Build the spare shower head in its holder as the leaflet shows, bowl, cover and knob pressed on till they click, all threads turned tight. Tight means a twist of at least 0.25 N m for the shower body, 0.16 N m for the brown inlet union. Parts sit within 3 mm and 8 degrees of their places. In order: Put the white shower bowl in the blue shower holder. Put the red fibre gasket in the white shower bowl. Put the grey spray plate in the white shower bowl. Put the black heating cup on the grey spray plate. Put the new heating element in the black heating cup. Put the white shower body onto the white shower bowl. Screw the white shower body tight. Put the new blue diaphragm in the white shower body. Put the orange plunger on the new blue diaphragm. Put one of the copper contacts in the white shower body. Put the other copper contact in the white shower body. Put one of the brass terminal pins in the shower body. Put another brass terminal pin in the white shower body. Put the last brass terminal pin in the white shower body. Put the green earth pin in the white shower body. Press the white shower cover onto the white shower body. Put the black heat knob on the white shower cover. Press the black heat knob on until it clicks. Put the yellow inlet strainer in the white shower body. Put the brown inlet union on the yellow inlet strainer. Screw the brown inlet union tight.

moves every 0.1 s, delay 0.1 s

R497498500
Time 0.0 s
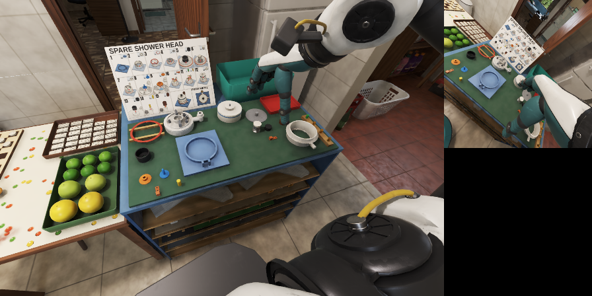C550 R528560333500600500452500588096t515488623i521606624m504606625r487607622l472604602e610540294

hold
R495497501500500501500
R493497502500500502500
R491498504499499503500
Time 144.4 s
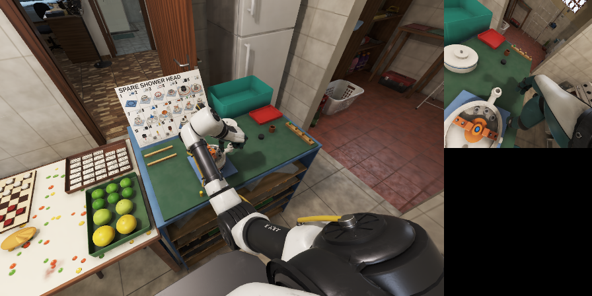C547 R514637378499600507590498544057t515512625i524584625m506584625r490540566l479539560e513621293

R551507501499502500500t500509500i500488500m500488500
R551507501498503499500t500509500i500488500m500488500
R552507501498503499500t500509500i500487500m500488500
R552507501499503499500t500509500i500494500m500495500
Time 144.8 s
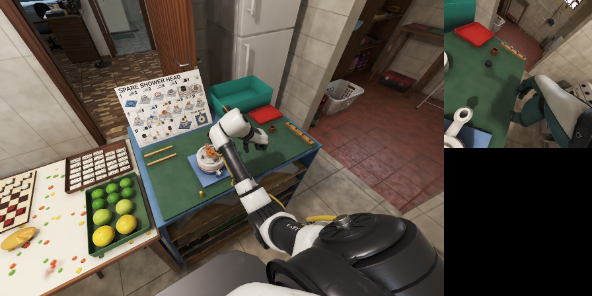C547 R536641379499600505591499540031t515523625i524569626m506570625r490540566l479539560e533625295

R551508501499503499500t500504500i500495500m500495500
R551508501498503500500i500499500m500499500
R551508501498503500500t500503499i499496499m500497499l500500499
R552508502499503499500t500500499i500499500m500499500l500499500
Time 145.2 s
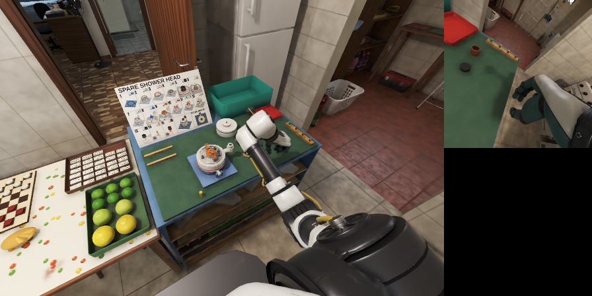C547 R556645379500600503593499537020t515529625i524563626m506565625r490540566l479539560e556623296

R551508502499503499500t500504499i500497499m500498499l500500499
R552508501499502500500t500507498i500497499m500497499r500500497l500500498
R550508501499502500500t501510497i499495498m500495498l501500497
R547508501r500500497l501500497
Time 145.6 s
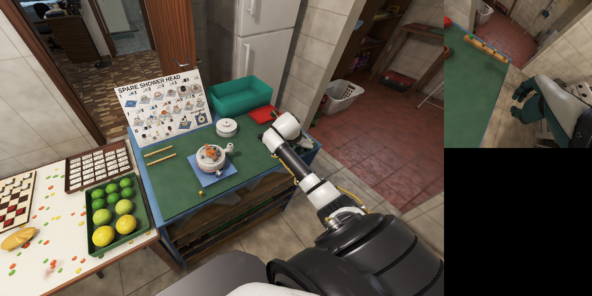C547 R582650380500600500594500533011t515534623i524560624m506562624r490540564l479539558e577614294

R543507501t499494502i500504501m500503501r500500502l500500502
R534504501t499495502i500503501m500502501l500500502
R524502501500501500500t499492503i501505502m500503502r500500502l500500503
R512500500r500500501
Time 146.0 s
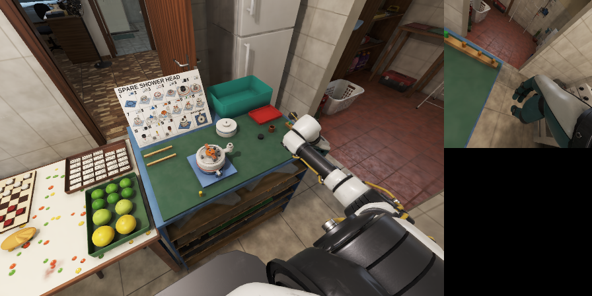C547 R597653381500600500595500532012t515534623i523561625m506562624r490540565l479539559e590605293

R503499499
Rt500499500
hold
hold
